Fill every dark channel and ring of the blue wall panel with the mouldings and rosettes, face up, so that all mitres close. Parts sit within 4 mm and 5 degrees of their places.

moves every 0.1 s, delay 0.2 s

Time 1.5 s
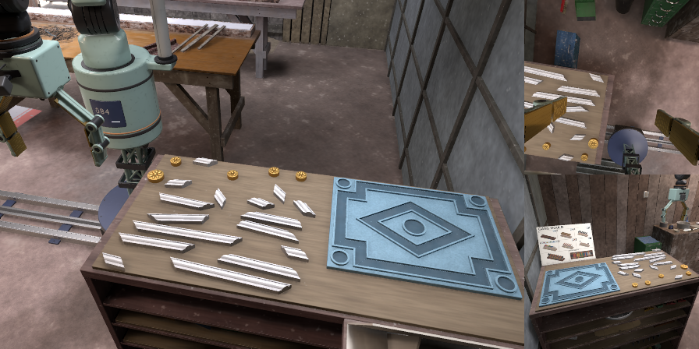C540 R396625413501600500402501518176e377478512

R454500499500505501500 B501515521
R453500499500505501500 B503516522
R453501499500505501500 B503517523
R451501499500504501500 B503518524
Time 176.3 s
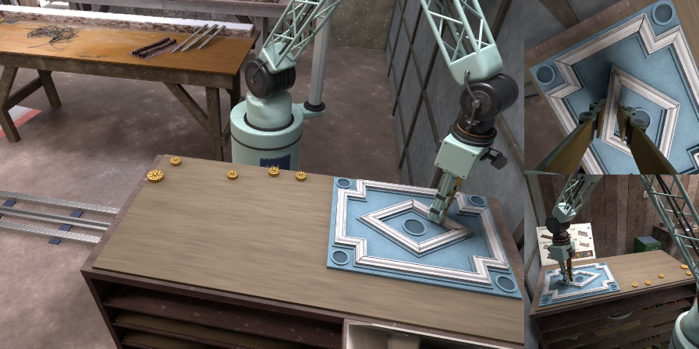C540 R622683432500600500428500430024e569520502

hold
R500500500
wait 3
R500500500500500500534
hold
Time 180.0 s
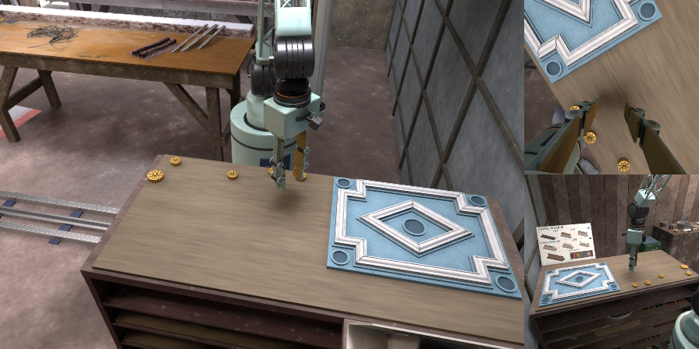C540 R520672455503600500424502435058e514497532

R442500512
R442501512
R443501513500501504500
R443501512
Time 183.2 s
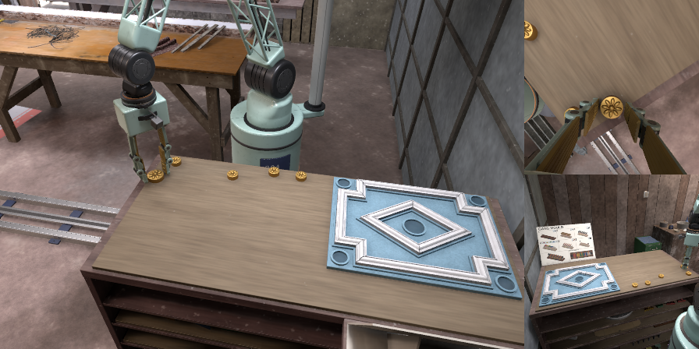C540 R423686478500600500419500441058e468505528

hold
hold
hold
hold
hold
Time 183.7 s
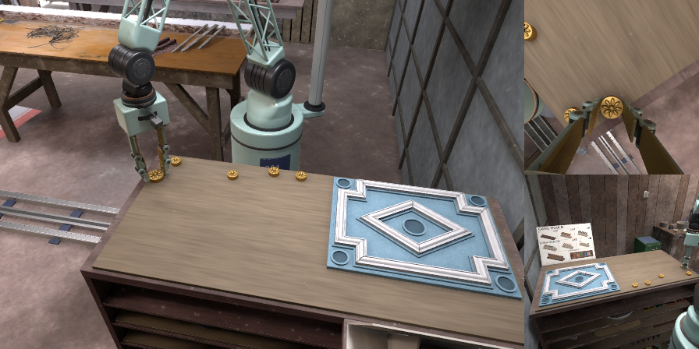C540 R423686478500600500419500442048e468505528

R500498500500499500490
R500494500
R502486500
R504477499
R514472496
R529472491
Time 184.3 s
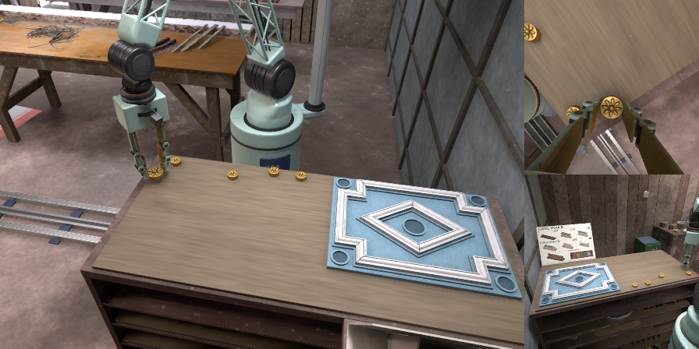C540 R423682478500600500419500441048e470504530

R544480487
R552489486
R555496484
R556500484499501497500
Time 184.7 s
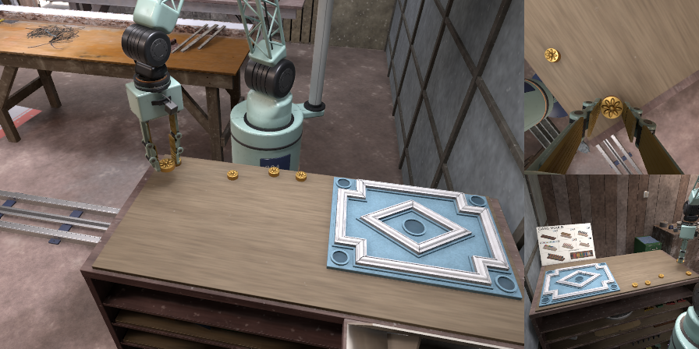C540 R436672474498600501419499441048e482499536

R556500485
R555501485
R556501485
R556501484
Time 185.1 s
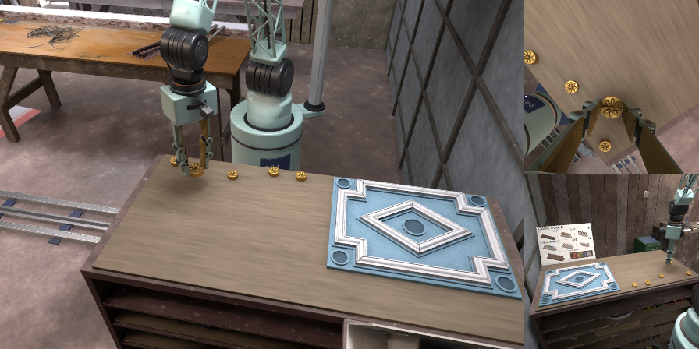C540 R462672467497600501419498442048e495497536

R556500484
R556500484
R556501485500501496500
R556501485
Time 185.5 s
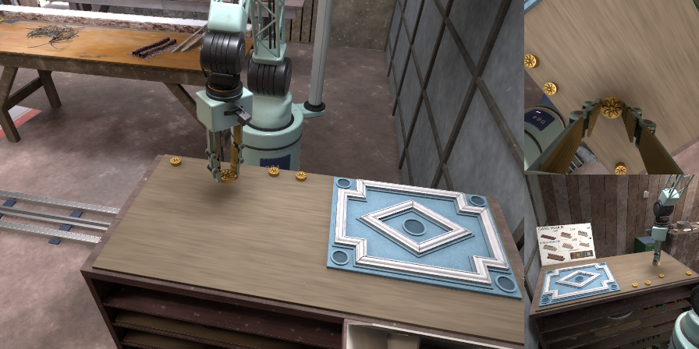C540 R481672461497600501419498442048e501497535

R556501484
R556500484499500497500
R556501484
R556501484
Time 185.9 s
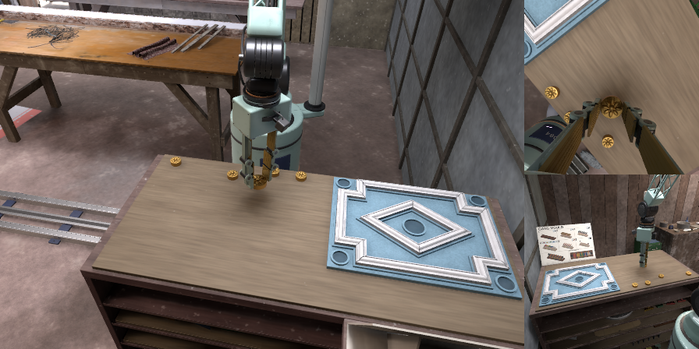C540 R504672454497600501418498443048e509498531

R556501484
R555501485
R556501484500501497500
R556501484
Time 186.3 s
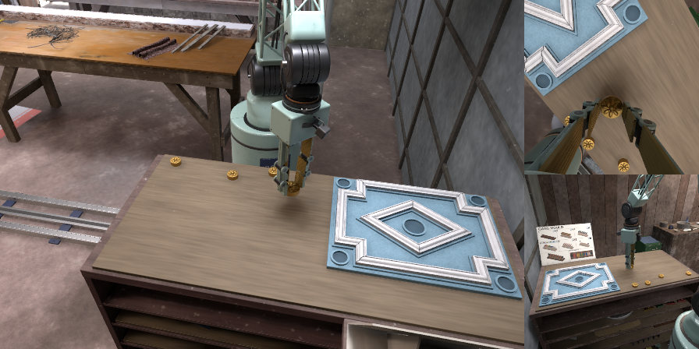C540 R530672447497600500418498443048e520500525

R556501484
R556501484
R556501484
R556501484500501497500
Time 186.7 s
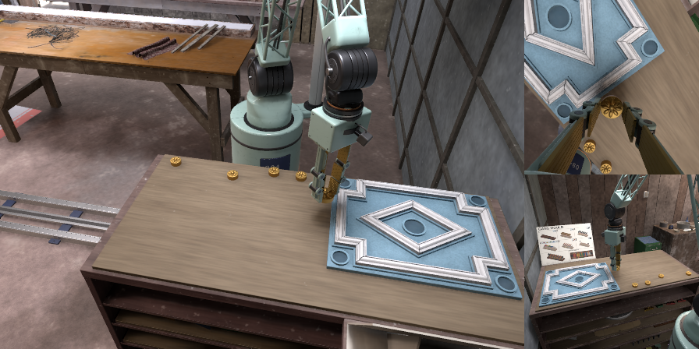C540 R550672441497600500417498444048e527502520

R555501484
R556501484
R556501484
R556501484
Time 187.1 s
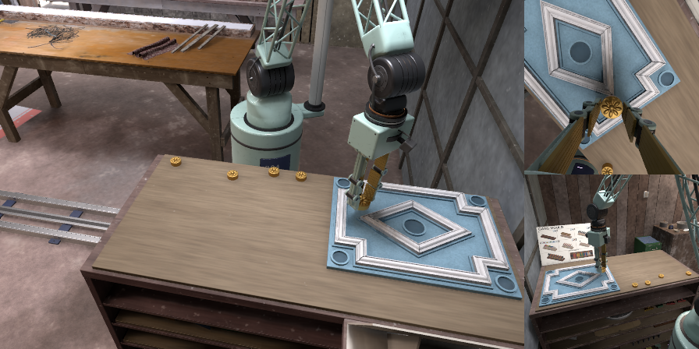C540 R575672433498600501417499444048e541507512

R554502484
R550505485
R542509488499501497500
R529514491
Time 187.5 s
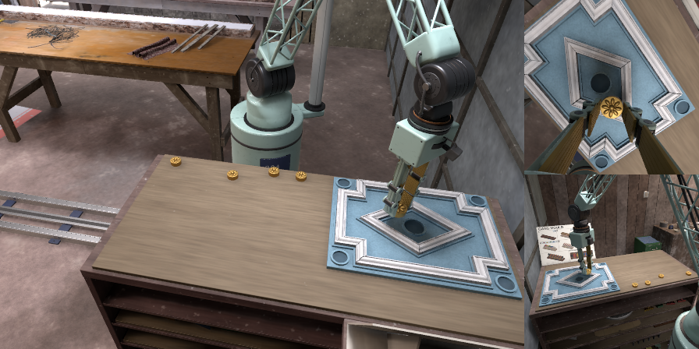C540 R595672428498600501417499444048e550511507

R516515495
R506511497
R501506499
hold
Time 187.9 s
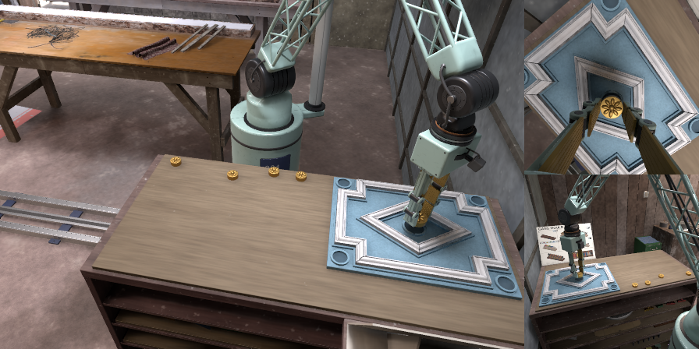C540 R605677425499600500416500445048e558517501

hold
hold
hold
R500502500
R500505500
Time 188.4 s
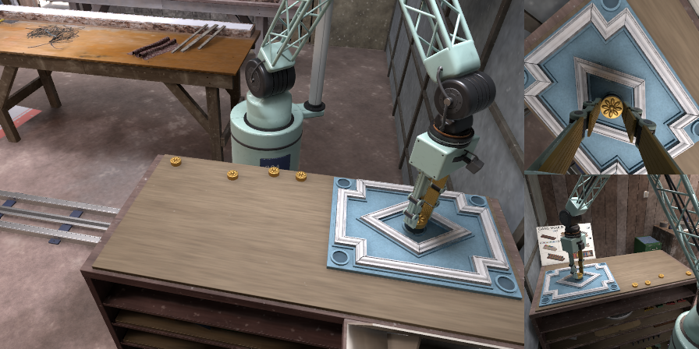C540 R605678425500600500416500445048e558517501

R500506500
R500506500
R500506500
R500506500
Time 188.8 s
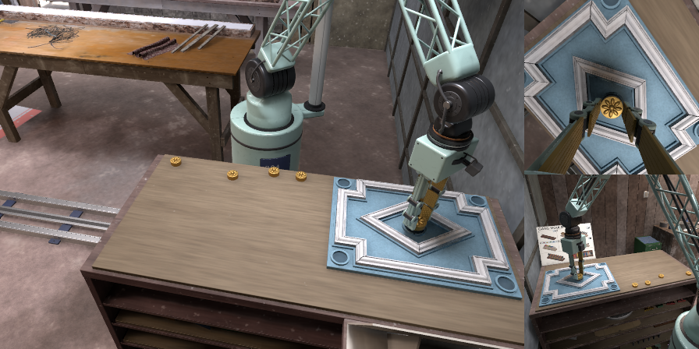C540 R605680425500600500416500445048e558517500

R500506500
R500506500
R500506500
hold
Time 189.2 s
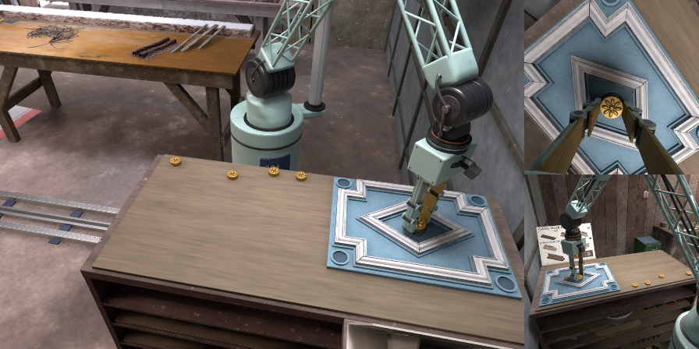C540 R605682424500600500416500445048e559518499

R500501500
R500501500
hold
R500501500500500500510
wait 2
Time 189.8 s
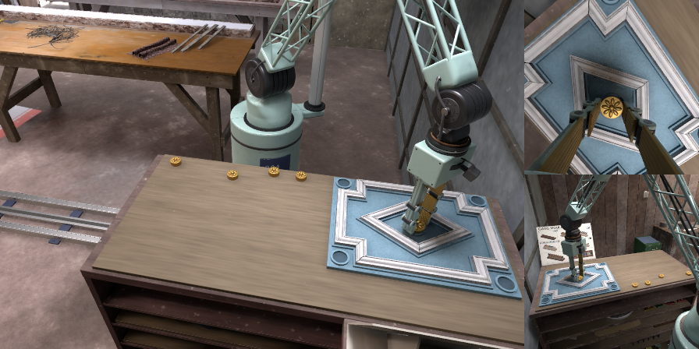C540 R605683424500600500416500445048e560519498

hold
hold
hold
hold
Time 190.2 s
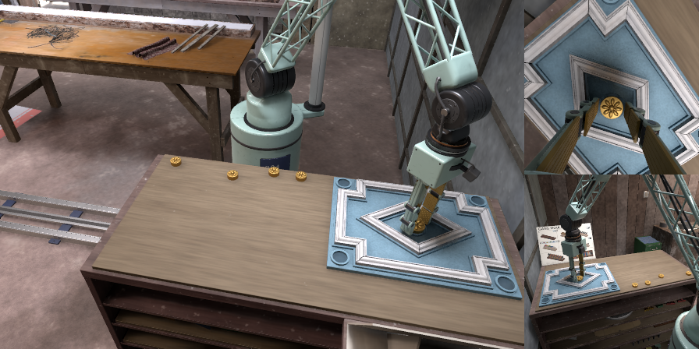C540 R605684424500600500416500445058e560519498

R500496500
R500490500
R497482502
R492476505500501500500
R478476513501502501500
R464481522501504501500
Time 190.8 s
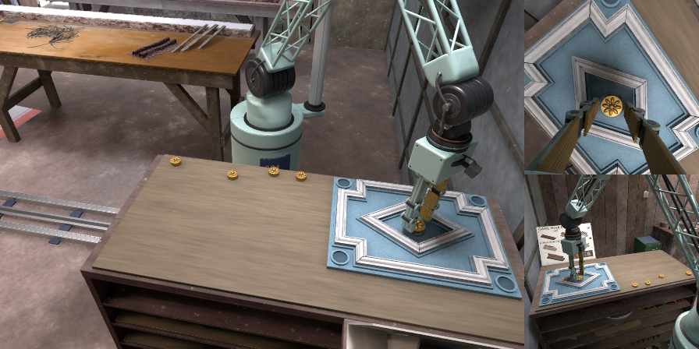C540 R605679425500600500416500445058e557516502

R455491528501505501500
R452496531502505501500
R451500530502505501500
R451500530502505502500
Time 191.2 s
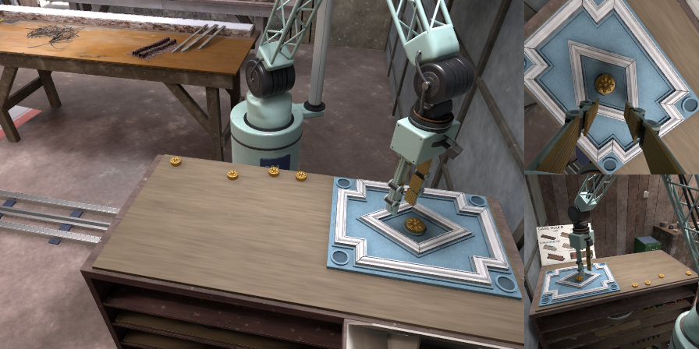C540 R592672433500600500414500449058e549510510

R450499531502505502500
R451500530503505503500
R450500531503505503500
R451501531503505503500
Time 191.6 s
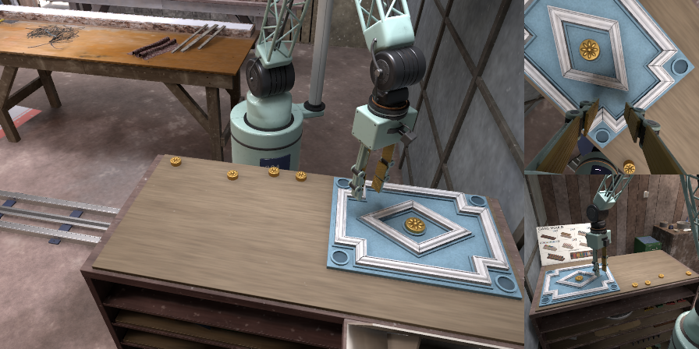C540 R573672445500600501410501456058e537503520

R450500531502505502500
R451500530502505502500
R450500531503505503500
R451500530503505503500
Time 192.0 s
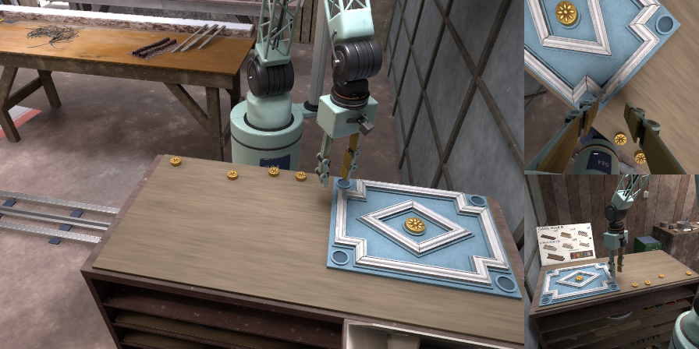C540 R552672458500600503407501462058e527499529

R450500531503505503500
R451500531502505503500
R454505528502504504500
R459510525502504504500
